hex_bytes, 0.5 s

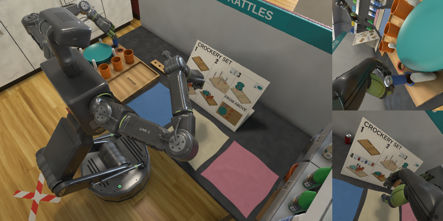R 114 733 635, -1 100 0, 87 0 49, 21, tips 15 29 124, 24 65 125, 7 65 125, -10 40 66, -21 39 59. L -350 843 1181, 39 86 33, -65 1 76, 29, tips 15 -25 124, 23 -68 125, 6 -69 125, -10 -42 58, -22 -41 53. Base. Camera 1753, 0 82 57, 100 0 0

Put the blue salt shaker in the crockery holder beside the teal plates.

800800800800800800C8B80080080080080080080080080080080080080080080085981D7ED800800800DAA800800800800800800800800800800800800800800800800800800
